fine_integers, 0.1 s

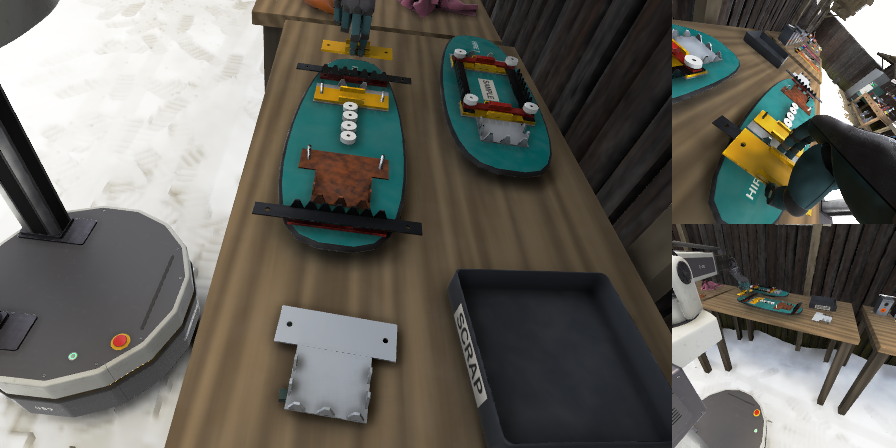R 705 201 952, -1 -1 -100, -1 -100 1, 40, tips 15 17 122, 24 72 123, 7 73 123, -8 29 65, -16 31 57. Base. Camera 684 -661 1338, 3 68 -73, 99 7 10
70536,20069,95174,31299,-129,-100,3999,1480,1746,12199,2377,7234,12285,652,7254,12303,-764,2855,6487,-1632,3094,5657,0,0,0

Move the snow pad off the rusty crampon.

70606,22681,93180,31338,-201,-174,2503,1505,2686,11986,2365,6663,12221,615,6675,12105,-785,2861,6312,-1568,3102,5740,-3,7,-4
